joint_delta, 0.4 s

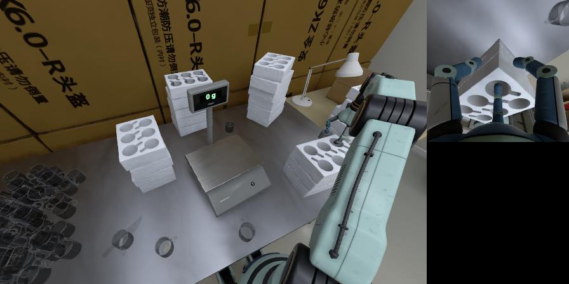R joints 60 50 51 9 77 105, 321 -559 977, -1 5 -100, -97 -23 0, 63, tips 0 -40 147, 34 19 147, -34 20 147. Torso joints 257. Base. Head -22 47. Camera 48 180 1505, 63 -26 -73, -38 -93 0

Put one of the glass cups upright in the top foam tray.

R506491442498568504501t500500500i500500500m500501500
